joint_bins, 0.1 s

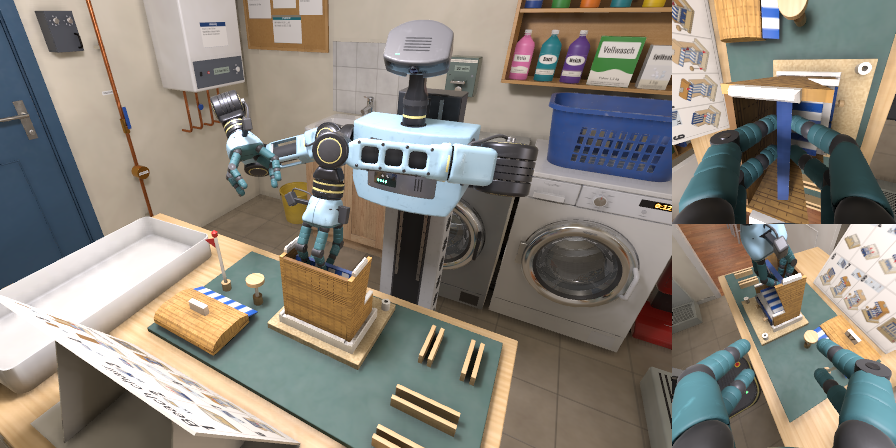R joints 20 65 19 123 -69 92 -109, 402 -251 254, 35 66 -67, 88 -47 0, 68, tips 19 -42 131, 19 42 131, -19 42 131, -19 -42 131. L joints 110 11 -93 85 -87 87 -107, 510 -21 175, 29 0 -96, -96 0 -29, 7, tips 19 12 130, 19 -12 131, -19 -12 130, -19 12 131. Torso joints 636. Base. Camera 996 299 600, -75 -43 -50, -50 87 0

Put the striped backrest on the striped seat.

128 128 128 128 128 128 128 157 128 128 128 128 128 128 128 128 128 128 128 128 128 128 128 128 128 128 128 8 128 146 137 128 100 145 128 102 145 128 154 144 128 128 128 128
